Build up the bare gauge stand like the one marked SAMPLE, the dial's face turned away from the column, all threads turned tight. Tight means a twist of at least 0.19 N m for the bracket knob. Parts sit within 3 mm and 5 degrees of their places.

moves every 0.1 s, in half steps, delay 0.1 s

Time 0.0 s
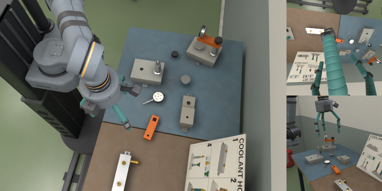C564 R467680323507600499442505581128e441613378

hold
R500494500
R500482500e500482500
R500466500e500464500
R500454500e500456500
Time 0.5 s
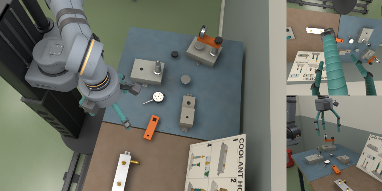C564 R467677323507600499442505581128e441612378

R500448500e499458498
R500454500e499460498
R500460500e500460500
R500464500e500460500
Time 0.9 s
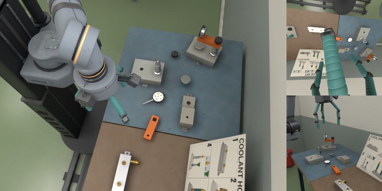C564 R467666323507600499442505581128e441603378

R500474500e501460502
hold
R500500500
hold
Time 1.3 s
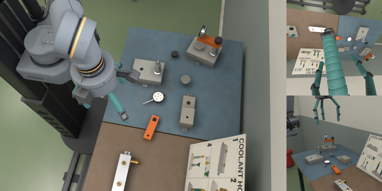C564 R467662323507600499442504581128e441595378

hold
hold
B500498500
B500489500
B500475500
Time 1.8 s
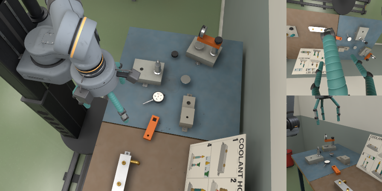C564 R467662323507600499442505581128e441595378

B500460500
B500449500
B500445500
B500447500
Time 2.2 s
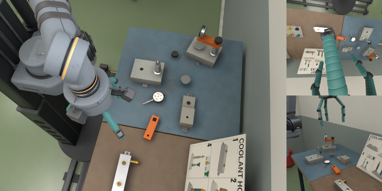C564 R464662307507600499442505581128e437595363

B500453501
B499464501
B499479500
hold
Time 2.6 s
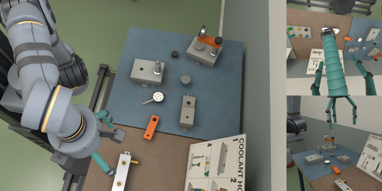C564 R459662286507600500442504581128e433595342

hold
hold
hold
hold
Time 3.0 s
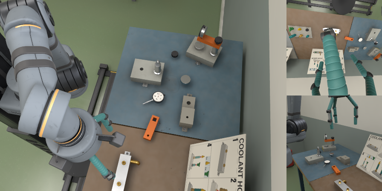C564 R459662286507600499442505581128e433595341

hold
hold
hold
hold
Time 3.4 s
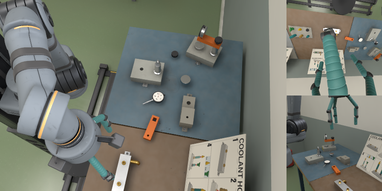C564 R459662285507600499442505581128e433595341

hold
hold
R502502499
R508504497
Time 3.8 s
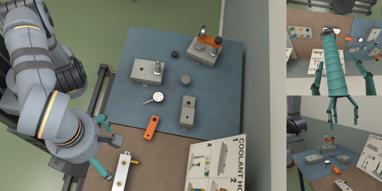C564 R459662285507600499442505581128e433595341

R513506495498498501500
R518508491496496501500
R524510489496494500500e502500489
R530512489496494500500e501500485
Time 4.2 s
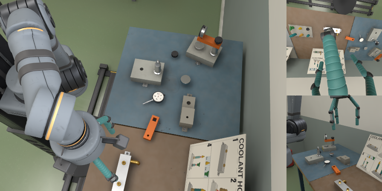C564 R461663284506600498440505580128e434596340

R535514485496494500500e505500485
R542518487496492500500e509502484
R550520490493490498500e509502484
R556520490492490496500e510502486
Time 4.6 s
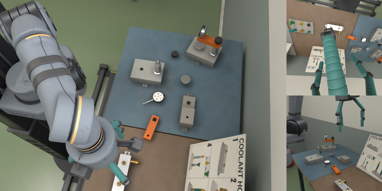C564 R469667281506600496436507577128e435596336

R561522492492490496500e513502484
R567524497493490494500e513502483
R575526502493490492500e513502484
R580526509493488492500e516504486
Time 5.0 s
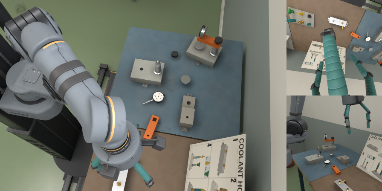C564 R484673279509599490430513570128e440597330

R583526518492488490500e515504488
R586528526493488488500e516504490
R586528537495486487500e516504492
R586528547496486484500e515504494
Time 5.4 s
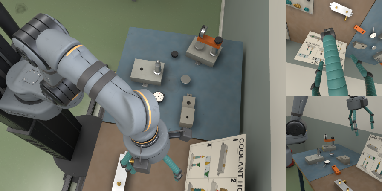C564 R501678283514598486426520564128e443598328

R585526556496486484500e514504497
R582526566498486484500e514506497
R577526576502486482500e513506501
R570526585504486482500e512506504
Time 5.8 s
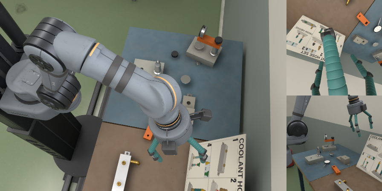C564 R519684294525596486422529555128e448599327

R567522595502482482500e512506508
R568516603499474479500e513508512
R571510612494464477500e511508519
R570502626491456476500e512508526
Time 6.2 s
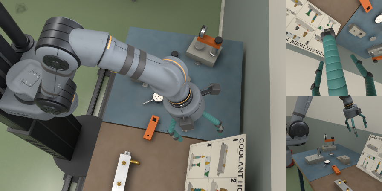C564 R535690314539592490419539544128e452601329

R564496640490450474500e508508529
R551492650492448473500e507510530
R535490653497450474500e503508531
R521488654499452475500e498508530
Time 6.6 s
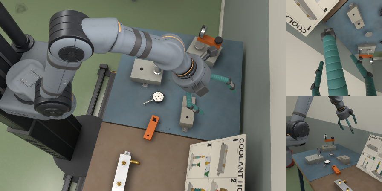C564 R549690344556583501418556510128e455603336

R507488653499454475500e498510530
R494490647501458478500e496510529
R482490637502460482500e494508525
R474490625505464483500e494508524
